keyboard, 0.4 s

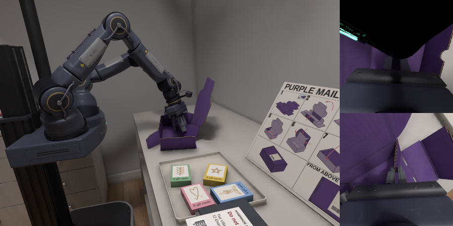R 41 335 890, 29 94 -15, -43 -1 -90, 8. L 10 370 989, 2 94 -33, -100 1 -5, 20. Base. Camera 387, -2 28 96, 100 8 0

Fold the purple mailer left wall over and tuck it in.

R> d2 f8 s1 x8 L> a27 r47 w13
